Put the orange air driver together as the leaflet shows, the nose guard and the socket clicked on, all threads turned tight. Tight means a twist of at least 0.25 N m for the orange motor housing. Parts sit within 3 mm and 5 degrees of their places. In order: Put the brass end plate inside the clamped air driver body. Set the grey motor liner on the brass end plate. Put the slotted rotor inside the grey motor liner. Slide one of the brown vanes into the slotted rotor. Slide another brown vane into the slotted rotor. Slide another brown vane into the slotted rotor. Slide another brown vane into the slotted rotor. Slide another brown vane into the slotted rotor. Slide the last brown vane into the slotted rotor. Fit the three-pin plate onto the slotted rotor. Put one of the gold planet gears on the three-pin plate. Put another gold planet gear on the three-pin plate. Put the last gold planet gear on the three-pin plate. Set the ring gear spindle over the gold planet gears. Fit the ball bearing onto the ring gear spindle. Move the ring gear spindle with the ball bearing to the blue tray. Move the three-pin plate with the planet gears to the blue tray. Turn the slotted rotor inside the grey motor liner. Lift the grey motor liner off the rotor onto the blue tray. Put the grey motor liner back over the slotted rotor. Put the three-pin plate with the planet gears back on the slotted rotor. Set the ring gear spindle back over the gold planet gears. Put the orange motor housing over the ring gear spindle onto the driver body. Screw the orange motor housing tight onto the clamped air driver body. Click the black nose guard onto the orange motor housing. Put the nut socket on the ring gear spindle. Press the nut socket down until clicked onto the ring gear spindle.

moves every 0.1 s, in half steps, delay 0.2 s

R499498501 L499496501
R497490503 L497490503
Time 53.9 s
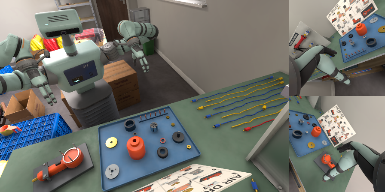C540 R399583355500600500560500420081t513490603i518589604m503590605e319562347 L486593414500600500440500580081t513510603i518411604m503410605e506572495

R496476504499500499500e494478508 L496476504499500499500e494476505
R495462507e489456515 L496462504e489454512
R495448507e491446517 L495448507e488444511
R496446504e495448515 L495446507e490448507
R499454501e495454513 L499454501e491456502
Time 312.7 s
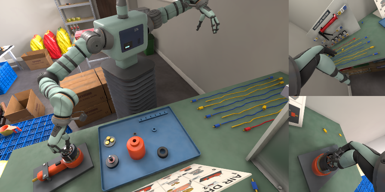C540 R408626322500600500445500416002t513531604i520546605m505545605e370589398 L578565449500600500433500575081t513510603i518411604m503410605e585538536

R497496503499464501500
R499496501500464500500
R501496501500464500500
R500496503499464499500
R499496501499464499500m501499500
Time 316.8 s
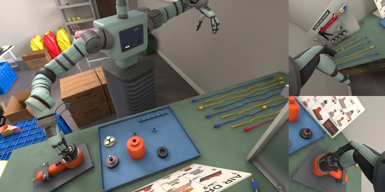C540 R407626322500600500537500407002t512531605i520546605m505546605e362588407 L578565448500600500433500575081t513510603i518411604m503410605e585538536

Rt500503499i499498499m500499499
Rt500499500i500499500m500499500
Ri500501500m500501500
Rt500498500i500502500m500502500
Rt500498500i500503500m500503500
Rt500497500i500503500m500503500
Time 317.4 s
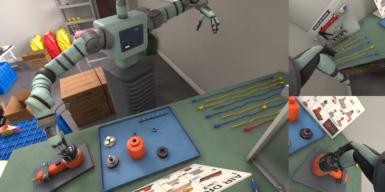C540 R407626322500600500538500407004t512530605i520547606m505546605e362588407 L578565448500600500433500575081t513510603i518411604m503410605e585538536

Rt500492500i500509500m500509500
hold
hold
hold
Rt501499500
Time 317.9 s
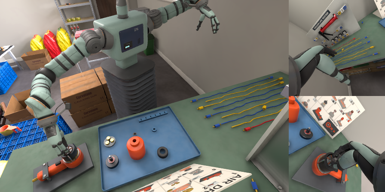C540 R407626323500600500538500407018t512524605i520555606m505555605e362588407 L578565449500600500433500575081t513510603i518411604m503410605e585538536

hold
R500488503
R500474503
R496466504
R487468506
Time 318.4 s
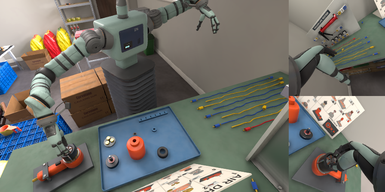C540 R408624323500600500538500407023t513521605i520557606m505557605e362588407 L578565449500600500433500575081t513510603i518411604m503410605e585538536

R484478506
hold
hold
hold
hold
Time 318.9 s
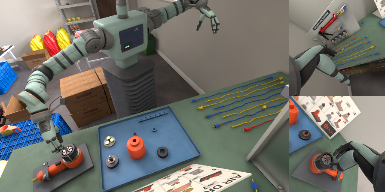C540 R405619323500600500538500407023t513521605i520557606m505557605e360585408 L578565449500600500433500575081t513510603i518411604m503410605e585538536

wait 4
R500496500500486500500t500495500i500505500m500505500
R499496499500472500500t500489500i500510500m500511500
R499496499499468499500t500484500i500515500m500516500
R500498500499466499500t500482500i500517500m500518500
R501500499499466501500t500485500i500514500m500514500
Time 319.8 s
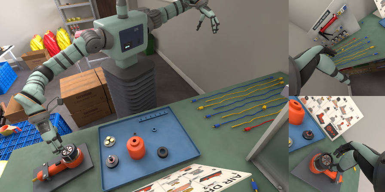C540 R405619323500600500550500413036t513515605i520564606m505564605e361585407 L578565449500600500433500575081t513510603i518411604m503410605e585538536

R499502499499466501500
R499502499500466500500
R500502500500466500500
R500502500500468500500
R499504501500468500500
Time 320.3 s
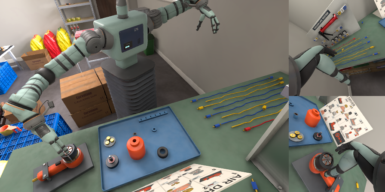C540 R405621322500600500575500434070t513498605i520580606m505580605e363587404 L578565449500600500433500575081t513510603i518411604m503410605e585538536

R499506501500466500500
R500504503500468500500
R501500501499482501500
R500498503499494501500
hold
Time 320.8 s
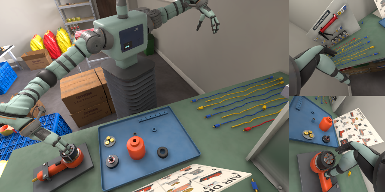C540 R405623321501600500591499459070t513498605i520580606m505580605e368588399 L578565448500600500433500575081t513510603i518411604m503410605e585538536

hold
hold
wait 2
R510506508
R516516512
R511524509
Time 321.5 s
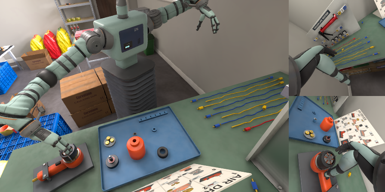C540 R405623321500600499592500460070t513498605i520580606m505580605e368588399 L578565449500600500433500575081t513510603i518411604m503410605e585538536

R504526504
R503520503
R500512503
R500504503501500501500
hold
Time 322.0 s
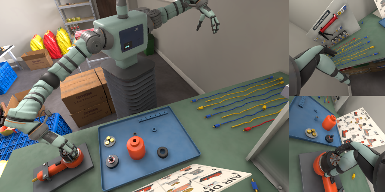C540 R407630322500600500592500460070t513498605i520580606m505580605e369592400 L578565449500600500433500575081t513510603i518411604m503410605e585538536

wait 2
Rt500503500i500497500m500495500
hold
Rt500503500i500497500m500495500
Rt500503500i500497500m500495500
Rt500503500i500497500m500495500
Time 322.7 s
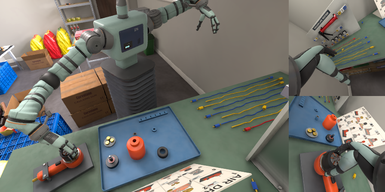C540 R407630323500600500592500460065t513500605i520578606m505577605e369592400 L578565449500600500433500575081t513510603i518411604m503410605e585538536

Ri500497500m500495500
Rt500503500i500497500m501500500
Ri500497500
Rt500503500i500497500m500501500
Ri500497500
Rt500503500i500501500
hold
Rt500499500
Rt500505500i499497500m500496500
Rt500513499i499493500m500493499
Rt501519498i499490500m500490499
Rm500491498
Rt501519497i499490499m500489498
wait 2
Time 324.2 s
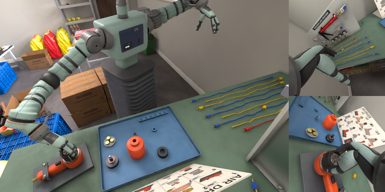C540 R407631323500600500592500460051t513508605i520572606m505572605e369592400 L578565449500600500433500575081t513510603i518411604m503410605e585538536

hold
R500488503
R500482503
R500480503
R500478503
R500476503
R500478503
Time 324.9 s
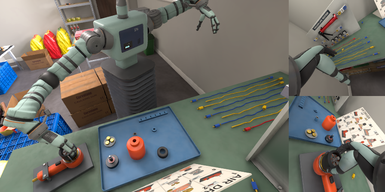C540 R407628322500600500592500460051t513508604i520572605m505572605e369591400 L578565448500600500433500575081t513510603i518411604m503410605e585538536

R500478503
R500478503
R500480503
R500480503
R500478503
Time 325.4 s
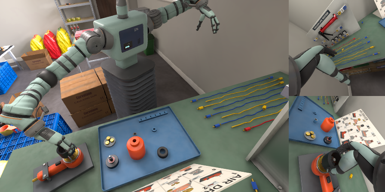C540 R407624322500600500592500460051t513508604i520572605m505572605e368588399 L578565448500600500433500575081t513510603i518411604m503410605e585538536

R500478506
R500480506
R500480503
R500480503
R500480503
